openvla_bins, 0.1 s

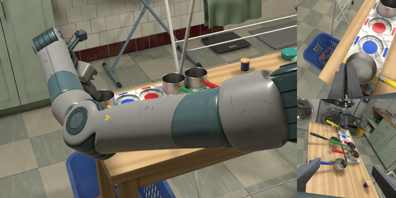R 417 -199 1210, -82 40 41, -3 -74 67, 128. L -160 -10 1355, 33 48 81, 84 24 -49, 5. Camera 737, -6 -85 -52

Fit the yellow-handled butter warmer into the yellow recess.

128 128 128 128 128 128 255 128 129 128 128 128 128 52
